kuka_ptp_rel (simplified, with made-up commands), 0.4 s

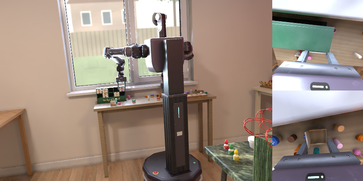R joints 76 39 -105 83 -64 -8 148, 494 -216 34, 0 0 -100, -26 -97 0, 61. L joints 94 42 -112 82 -72 6 121, 540 269 147, 0 0 -100, -16 -99 0, 58. Torso joints 769. Base. Camera -1496 730 481, 94 -28 -17, -30 -95 -7

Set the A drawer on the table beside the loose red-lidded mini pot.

R: PTP_REL {A1 6.58, A2 1.67, A3 0.53, A4 7.16, A5 -5.48, A6 2.28, A7 0.06}
R: GRIP(53.3)
L: PTP_REL {A1 0.36, A2 6.26, A3 0.59, A4 8.69, A5 3.06, A6 -4.82, A7 1.62}
SET_torso({t1 -1.2})
